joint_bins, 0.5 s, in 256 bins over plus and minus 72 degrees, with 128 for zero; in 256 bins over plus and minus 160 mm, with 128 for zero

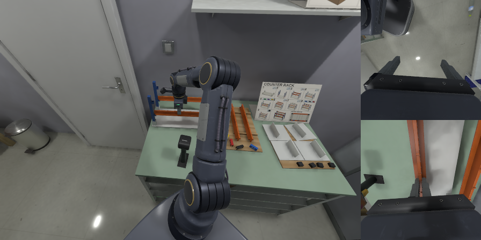R joints 33 30 4 82 -23 59 120, 456 -478 141, 0 0 -100, 66 -75 0, 6. L joints 43 -29 -22 123 -21 67 -39, 90 441 253, 0 0 -100, -34 94 0, 110. Torso joints 413. Base. Head -45 48. Camera 27 -56 742, 47 -47 -75, -71 -71 0

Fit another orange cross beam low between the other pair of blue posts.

129 129 128 128 128 127 128 63 128 128 128 128 128 128 128 255 128 128 128 128 128 128
